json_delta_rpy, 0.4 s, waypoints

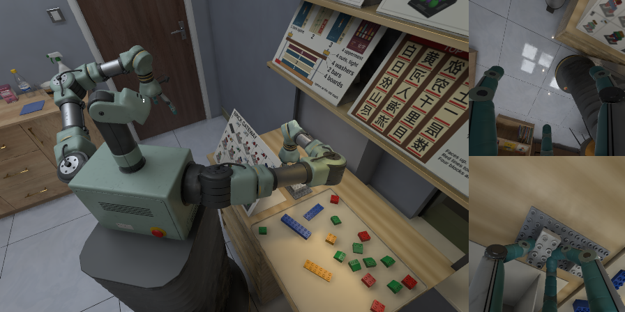R 465 -410 44, -1 0 -100, -80 -61 1, 22, tips 0 -29 146, 7 13 141, -6 13 141. L 483 181 336, 0 0 -100, 0 -100 0, 142, tips 0 82 147, 71 -41 147, -71 -41 147. Base. Camera -359 -390 944, 69 20 -70, 20 -98 -8

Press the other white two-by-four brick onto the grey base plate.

{"right": {"position": {"x": 1.9, "y": -0.1, "z": -9.6}, "rotation": {"roll": -0.1, "pitch": -0.4, "yaw": 0.1}, "grip": 0.06, "thumb": {"thumb_x": 0.0, "thumb_y": 28.2, "thumb_z": -13.7}, "index": {"index_x": -11.0, "index_y": -18.0, "index_z": -11.0}, "middle": {"middle_x": 11.5, "middle_y": -18.4, "middle_z": -12.0}}, "left": {"position": {"x": -0.8, "y": 0.1, "z": 0.4}, "rotation": {"roll": -0.1, "pitch": -0.1, "yaw": 0.0}}, "base": {"forward": -0.2, "left": -0.3, "turn_left": 0.0}}
